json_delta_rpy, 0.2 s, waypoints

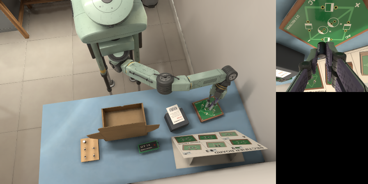R 634 477 98, 39 -36 -85, 66 75 -1, 14. Base. Camera 921 -40 1265, -39 8 -92, 25 97 -2

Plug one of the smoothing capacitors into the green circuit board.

{"arm": {"position": {"x": 2.0, "y": -0.3, "z": -17.0}, "rotation": {"roll": 0.9, "pitch": -0.6, "yaw": -1.5}, "grip": 0.06}, "base": {"forward": -0.2, "left": 0.1, "turn_left": 0.0}}
